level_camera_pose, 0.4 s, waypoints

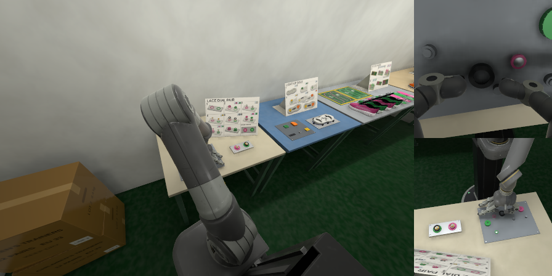R -24 753 542, 0 100 0, 99 0 12, 37, tips 0 -31 158, 30 122 159, 0 29 160, -30 122 159. Camera 777, 0 70 72, 100 0 0
R494688386500600500599500512037t500500500i500500500m500500500r500500500

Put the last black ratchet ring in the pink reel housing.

R494691386500600500599500512036i500503497r500502498
